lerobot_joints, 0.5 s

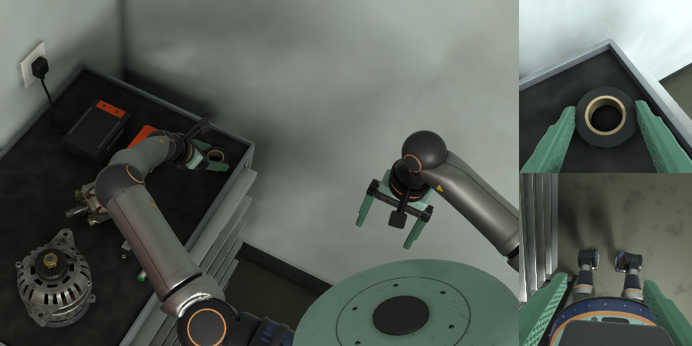R joints 139 1 -98 73 -42 98 -108, 344 45 346, 0 0 -100, 0 -100 0, 80. L joints -65 117 22 72 4 26 -86, 562 474 18, 65 -30 -70, -43 -90 -1, 61. Torso joints 343. Camera -424 66 1418, 57 17 -80, 44 -89 12
{"right_j1.pos": 138.5, "right_j2.pos": 1.2, "right_j3.pos": -97.7, "right_j4.pos": 73.5, "right_j5.pos": -41.7, "right_j6.pos": 98.2, "right_j7.pos": -107.5, "right_grip.pos": 100, "left_j1.pos": -64.9, "left_j2.pos": 117.4, "left_j3.pos": 21.7, "left_j4.pos": 71.6, "left_j5.pos": 3.6, "left_j6.pos": 26.1, "left_j7.pos": -85.7, "left_grip.pos": 76, "t1.pos": 342.8}

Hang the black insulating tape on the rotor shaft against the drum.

{"right_j1.pos": 138.5, "right_j2.pos": 1.4, "right_j3.pos": -97.7, "right_j4.pos": 73.6, "right_j5.pos": -41.7, "right_j6.pos": 98.1, "right_j7.pos": -107.6, "right_grip.pos": 100, "left_j1.pos": -52.6, "left_j2.pos": 129.1, "left_j3.pos": 5.7, "left_j4.pos": 73.7, "left_j5.pos": -0.7, "left_j6.pos": 28.2, "left_j7.pos": -70.7, "left_grip.pos": 63, "t1.pos": 342.9}
